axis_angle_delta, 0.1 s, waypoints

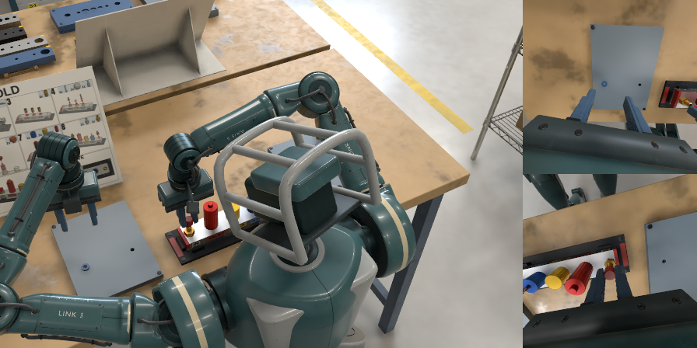R 322 91 91, 0 0 -100, 0 100 0, 18. L 378 314 145, 1 0 -100, -19 -98 0, 50. Base. Camera -505 400 1138, 60 -36 -72, -48 -87 3

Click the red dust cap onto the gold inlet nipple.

right position: 0.2 0.0 -1.7; rotation: -0.11 -0.28 -0.95 0.2; gripper: 0.0
left position: 0.0 0.0 0.0; rotation: 0.77 -0.32 0.55 0.1
base: 0.0 0.0 0.0
